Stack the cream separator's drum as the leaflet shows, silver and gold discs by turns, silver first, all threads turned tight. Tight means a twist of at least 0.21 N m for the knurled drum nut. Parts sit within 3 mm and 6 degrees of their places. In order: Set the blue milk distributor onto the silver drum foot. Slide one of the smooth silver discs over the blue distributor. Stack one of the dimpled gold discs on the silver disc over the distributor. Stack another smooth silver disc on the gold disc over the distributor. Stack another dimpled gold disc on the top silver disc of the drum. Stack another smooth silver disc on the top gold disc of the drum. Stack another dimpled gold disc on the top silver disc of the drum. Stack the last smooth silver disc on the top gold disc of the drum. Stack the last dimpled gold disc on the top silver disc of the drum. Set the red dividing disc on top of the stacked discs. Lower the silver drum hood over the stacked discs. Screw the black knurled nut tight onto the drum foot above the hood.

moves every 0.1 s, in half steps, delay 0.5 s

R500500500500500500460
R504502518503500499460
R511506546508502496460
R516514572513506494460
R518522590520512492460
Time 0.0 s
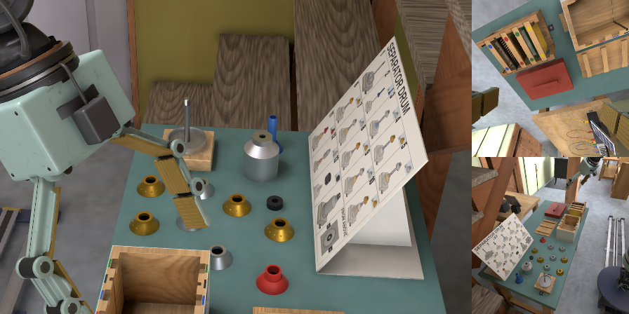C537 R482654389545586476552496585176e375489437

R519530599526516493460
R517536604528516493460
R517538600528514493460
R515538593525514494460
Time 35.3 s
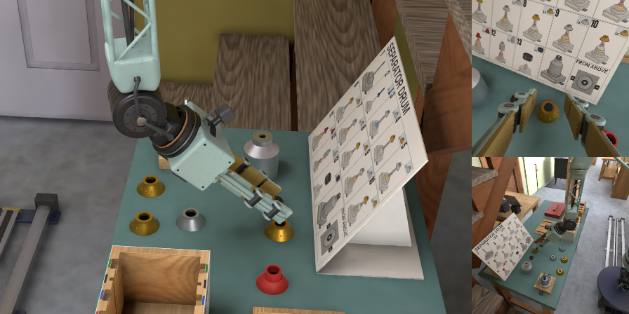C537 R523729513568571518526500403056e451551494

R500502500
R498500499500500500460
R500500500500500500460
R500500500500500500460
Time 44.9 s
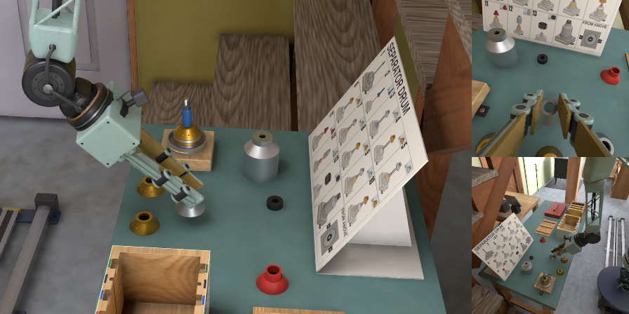C537 R484727521567574506509500400030e437547522

R493450583502488501500
R492458586502488501500
R492468591503486499500
R492480586503486499500
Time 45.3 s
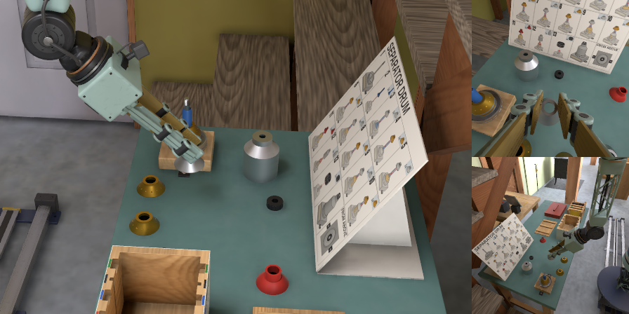C537 R483711535566574510517499401030e421530522

R493492578503488499500
R493504559502492501500
R496506539
R498504518
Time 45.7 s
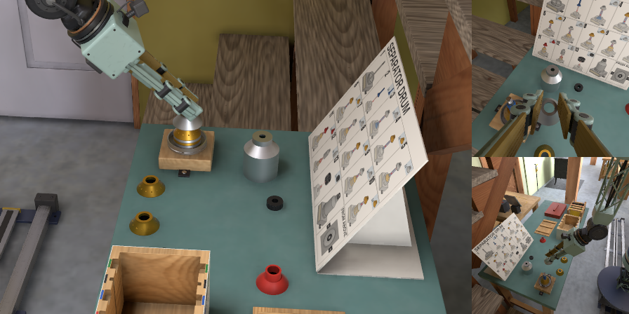C537 R481700553565575516525499403030e408521526

R501502504
hold
R501500498500498500500
hold
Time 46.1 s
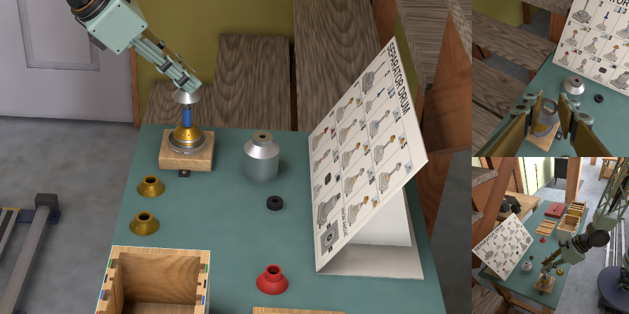C537 R480697570563575521532499405030e402521532

hold
R501524503
R501550503
R503562503
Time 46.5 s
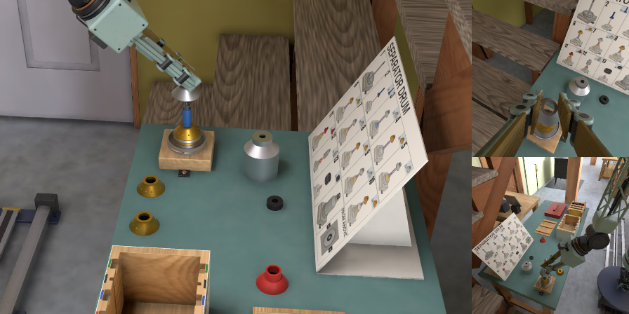C537 R479698572563574522533500406030e403521533

R500558500
R500558500
R501558498
R499546497
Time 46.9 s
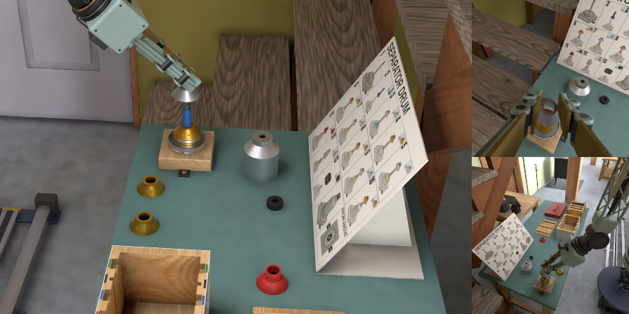C537 R479700572563575522533500406030e404523534

R498532499500500500526
R498516499
R500506500
hold
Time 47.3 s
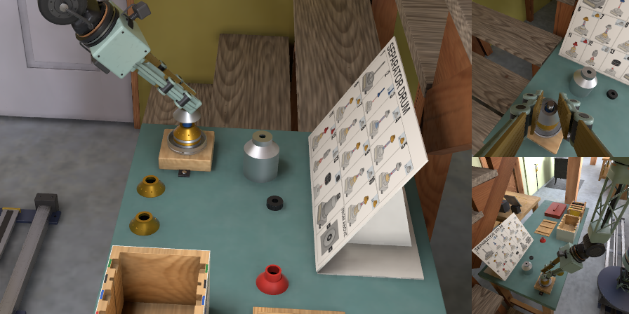C537 R480713573563574522533500406030e412534541

hold
hold
R482478491
R463460478500502500500
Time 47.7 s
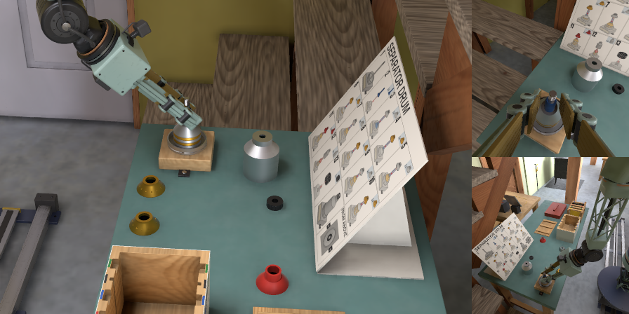C537 R480721572563574522533499406044e416541545

R447462453500510500500
R444484433500518500500
R442506419499524502500
R446524414499526502500
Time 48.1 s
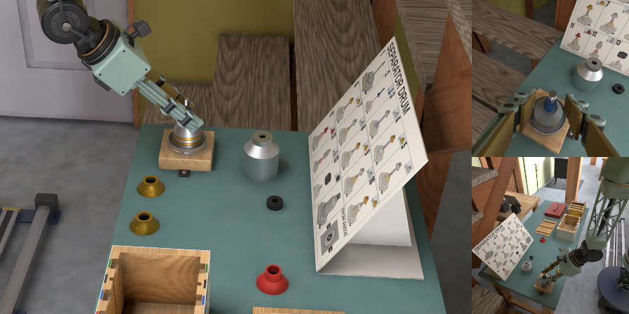C537 R479721572563574522533499406056e416541545

R457542420497526501500
R468548431497524501500
R482546455497518501500
R492540476496512501500
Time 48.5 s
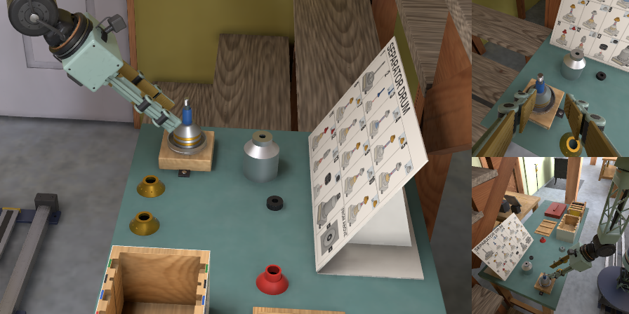C537 R468714561565574517525501403056e410533542

R499522491
hold
R500500500
hold
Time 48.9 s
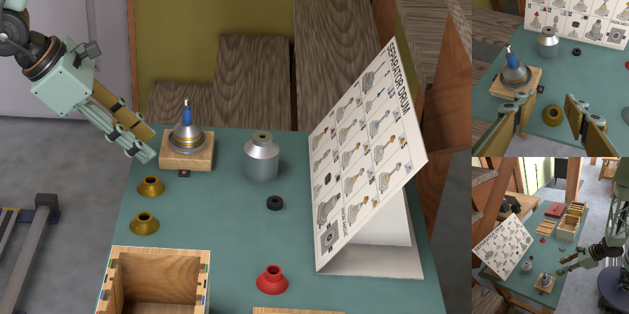C537 R459722545566575507509501400056e412540548

hold
hold
R506516500
R513534500
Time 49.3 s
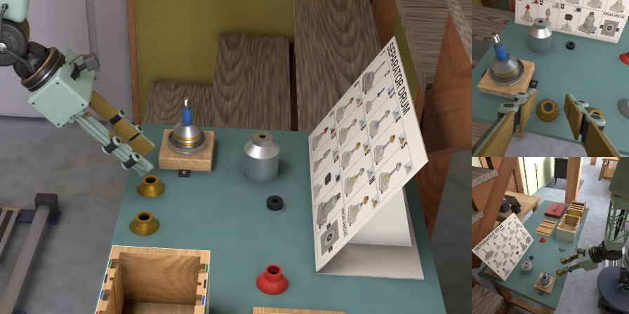C537 R459726543566575503505500400056e414546551

R516542502
R515538501
R509530499
R506520500
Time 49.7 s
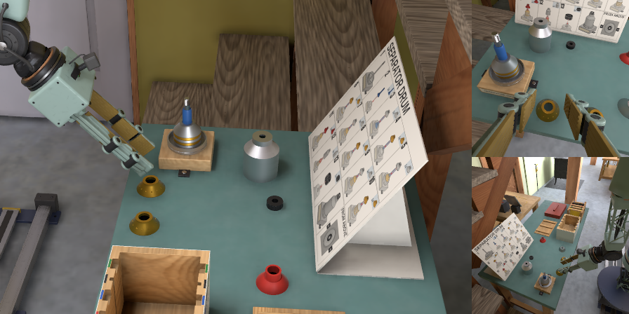C537 R459726543566575503505500400056e414546552

R503508499
hold
R500500500
R499500502500500500460
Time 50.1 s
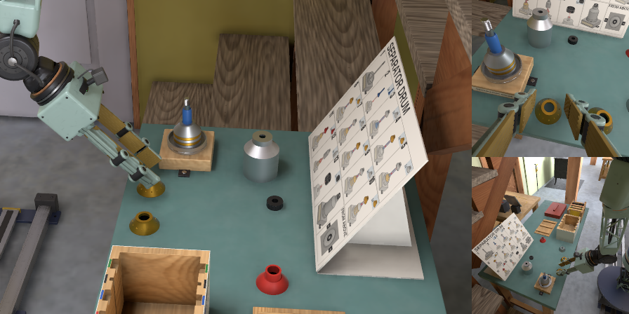C537 R462735543566575503505499400056e419554554

R502500501500500500460
R500500500500500500460
R500500500502500501460
R500500500500500500467
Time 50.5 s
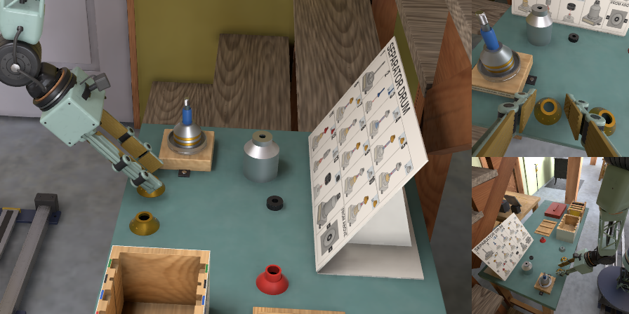C537 R463737543566575503505499400056e421557555

hold
hold
hold
R501468503
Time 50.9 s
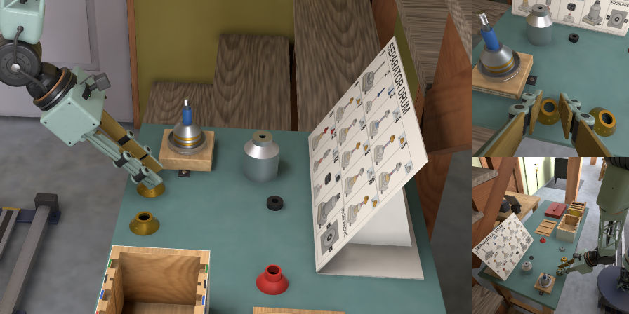C537 R463737543566575503505500400031e421557555

R502436505
R504410512500494500500
R513402522500486500500
R520400533502482501500
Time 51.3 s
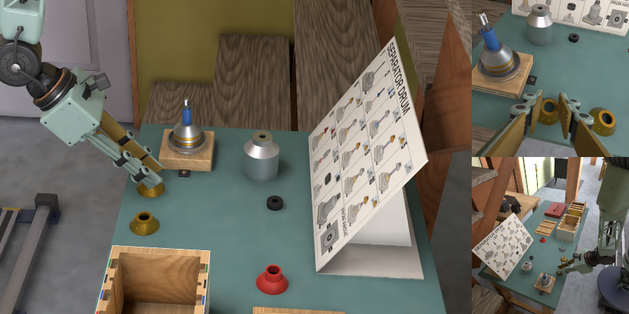C537 R463737543566575503505499400030e421557555

R526404546502480501500
R534416557500480500500
R539428568500480500500
R543452575502482501500
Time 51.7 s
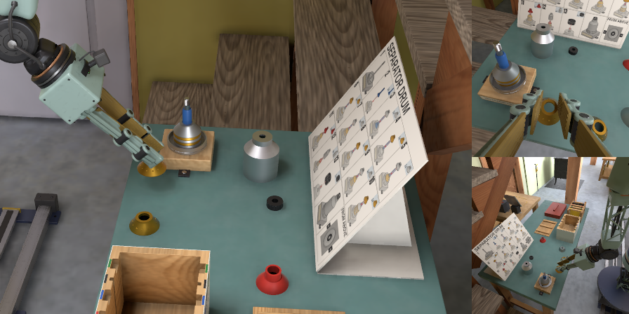C537 R464722545566575505508499400030e415544549

R545474576503482499500
R537494562503486499500
R524504541503492499500
R510506519
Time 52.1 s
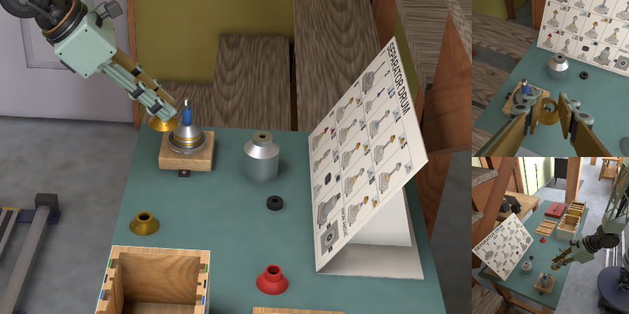C537 R470702556564575514522499403030e404523534

hold
hold
hold
R502524501
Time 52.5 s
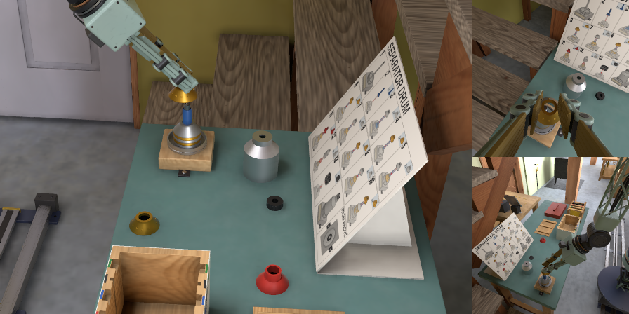C537 R478697571562576520532499405030e401520532

R502546501
R504560501
R500558500
R500556500
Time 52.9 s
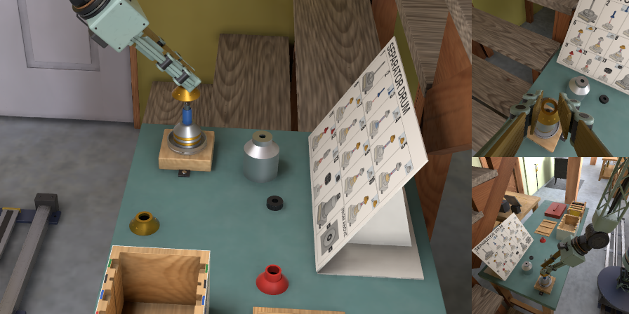C537 R479698572562575522533499406030e402521532

R500552500
R498540499
R498528499502500501526
R498514499
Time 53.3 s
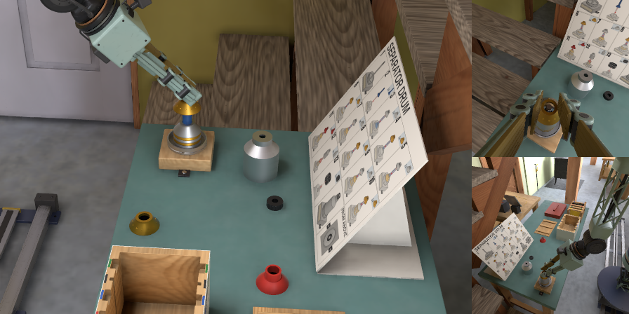C537 R480708572562575521533499406030e407527537

hold
hold
hold
hold
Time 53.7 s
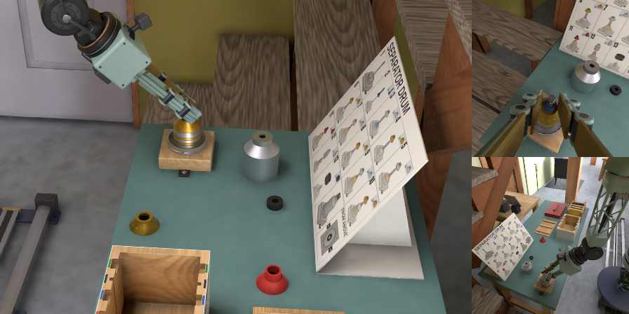C537 R480718572562575521533500406030e414537543

hold
hold
R484478490
R468456476
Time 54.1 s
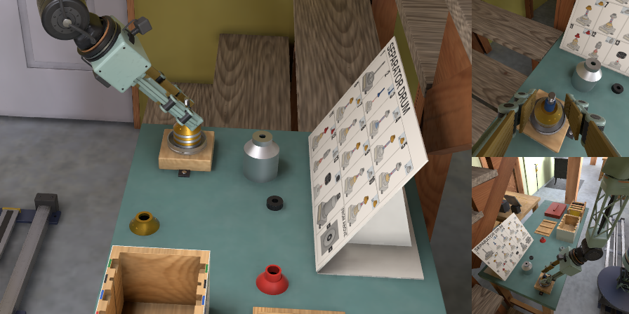C537 R479719572562575522533500406057e415539543

R462450448500510500500
R467464422498522499500
R475478406498528499500
R482488398497530501500
R489502391497530501500
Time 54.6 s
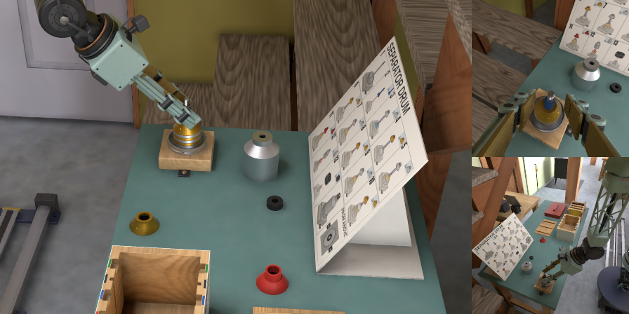C537 R477716571562575522533500406057e414537542

R490508392497532501500
R494512394497532501500
R496516394496532501500
R499522393496532499500
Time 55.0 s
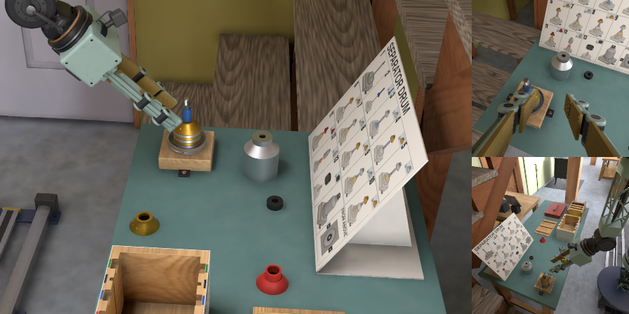C537 R470709553565575513519501402057e408528537

R500528394496532501500
R502530396497532501500
R501534398497532501500
R504542408496530499500
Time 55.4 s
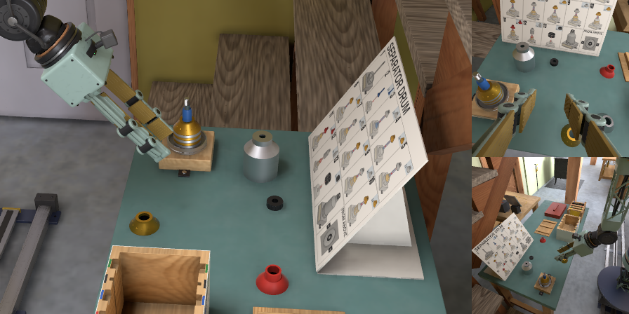C537 R469710530565576499497501400057e412528531

R507546422496528499500
R507544447496520501500
R507534470497510501500
R504518489498504499500
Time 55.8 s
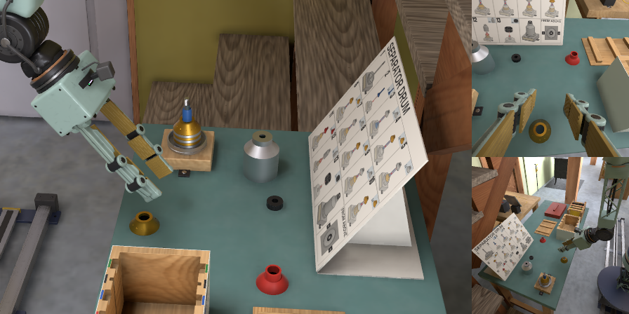C537 R468716508563576485475501403057e421533526

R501508496
hold
hold
R506516496
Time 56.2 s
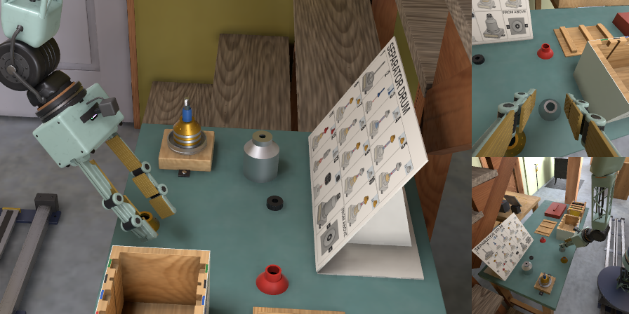C537 R470725493560576474460500408057e433542523

R513532494
R517542494
R513540494
R508530495
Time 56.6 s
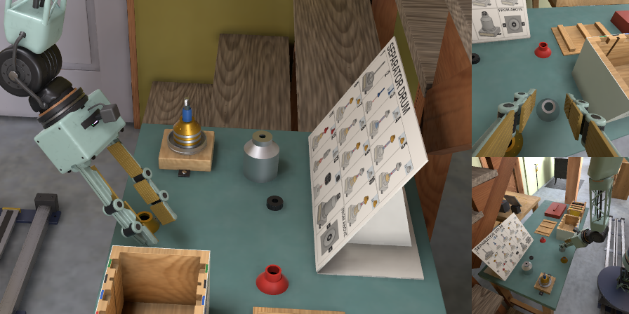C537 R470726493560576473459500409057e435545524

R507520498
R503508499
hold
hold
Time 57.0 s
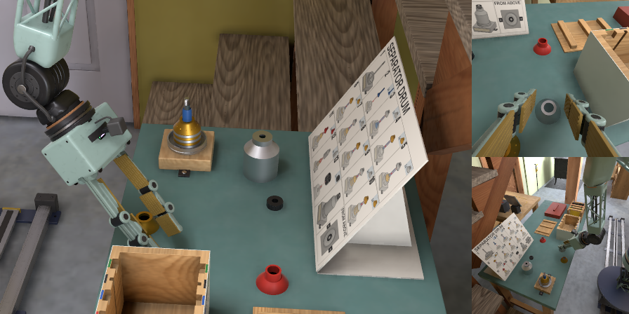C537 R473733491560576473459500409057e440552524

R500500500500500500460
R500502500500500500460
R500500500500500500460
R500500500500500500460
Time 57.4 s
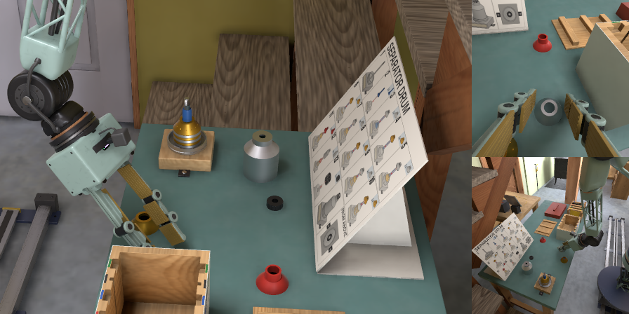C537 R474737491560576473459500409057e443557524

R500500500500500500460
R500500500500500500469
hold
hold
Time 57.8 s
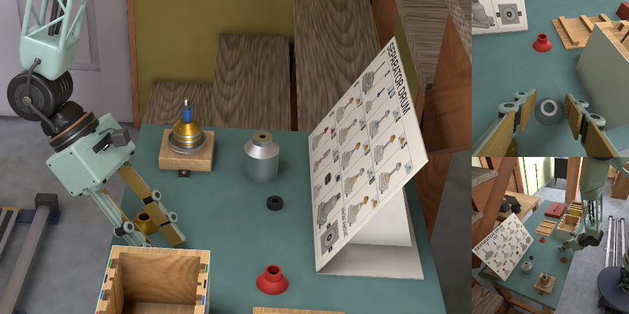C537 R474737491560576473459500409050e443557524

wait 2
R500474506
R501448515
R500432534499494502500
R505432557499486502500
R505436574500484500500
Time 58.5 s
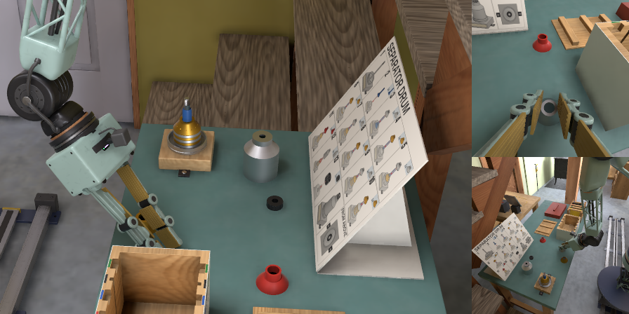C537 R474737491560576473459500409030e443557524

R507444581501482498500
R507452586500480500500
R506454587502480501500
R508456590503480499500
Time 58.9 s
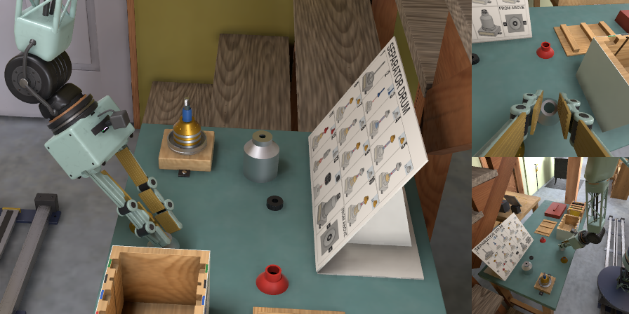C537 R474728495560576474461500408030e436546523

R508460590503480499500
R507462592502480501500
R509464593502480501500
R509468593502480501500
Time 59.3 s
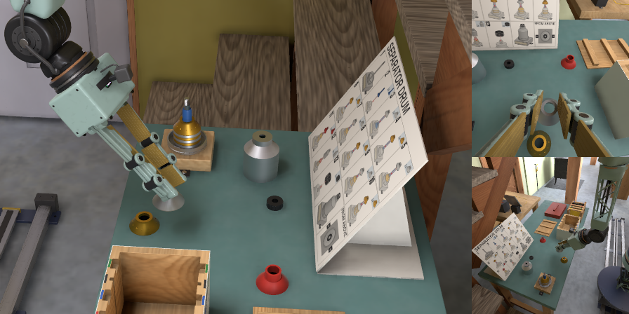C537 R475715512563576482473499404030e421533527

R506470594504480499500
R508474595504480499500
R507478596502480501500
R508486590502480501500
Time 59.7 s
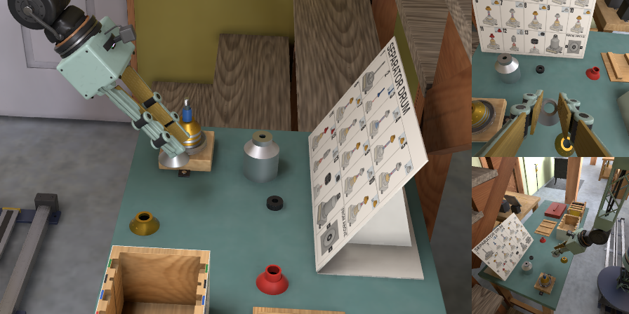C537 R477706532565576491487499401030e410525530

R507492581503482499500
R506500560
R505506540503494499500
R502506518
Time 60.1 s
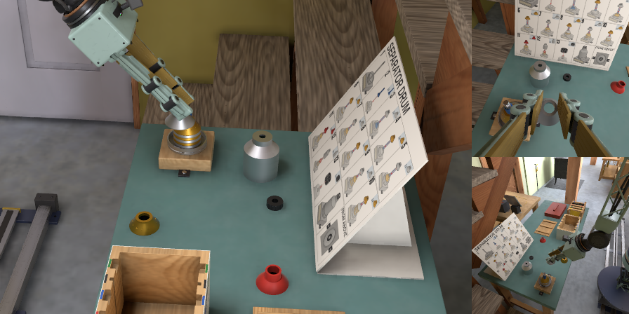C537 R478699553565576500501499400030e401521533

hold
hold
hold
R502522501
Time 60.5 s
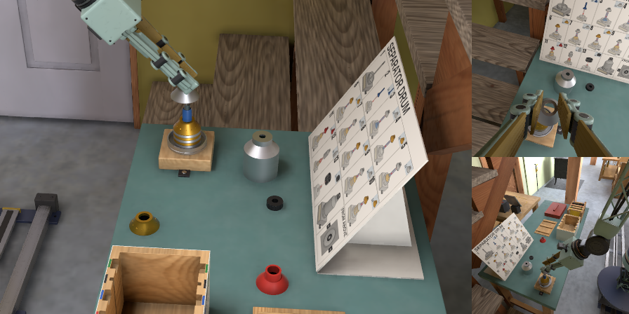C537 R479697570565576506511499401030e398521538

R504544501
R504558501
R500556500
R498552499
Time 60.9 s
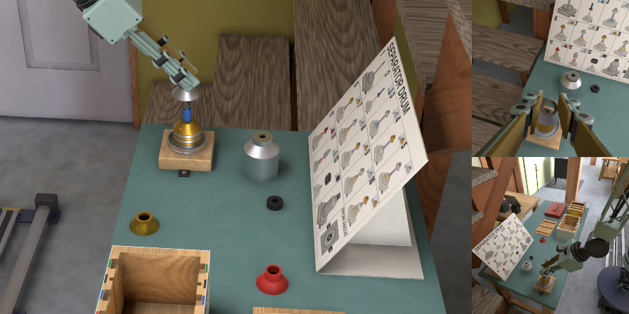C537 R479698572565576508513500401030e398522539

R500548500
R500536500
R500526500502500501526
hold
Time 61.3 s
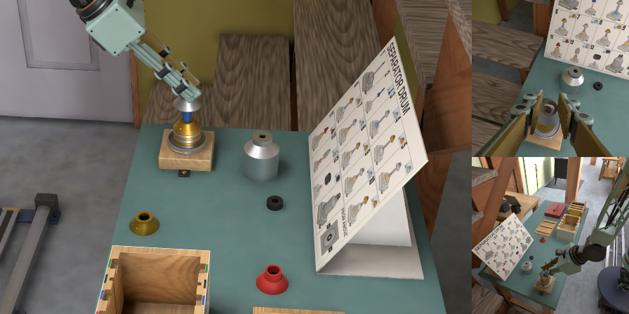C537 R480706573565576508513499401030e403528543

hold
R500502500
hold
hold
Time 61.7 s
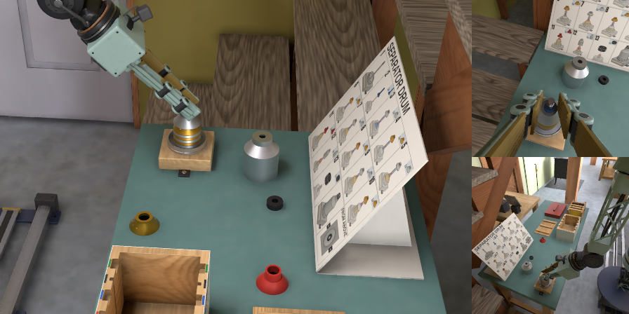C537 R480716573565575508513499401030e408537548

hold
hold
R481476493
R462456482
